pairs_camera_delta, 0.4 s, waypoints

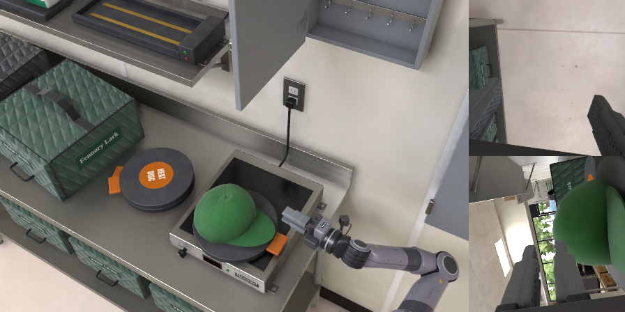R 149 165 1405, -80 -44 40, 3 64 77, 19. L -191 494 1008, 5 65 76, -64 60 -47, 94. Camera 2297, -5 -65 -76

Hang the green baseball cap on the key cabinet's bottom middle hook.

R: position x=+11 y=+48 z=+50 rotation rx=-4.4 ry=+0.9 rz=-5.3 | L: position x=+0 y=+0 z=+0
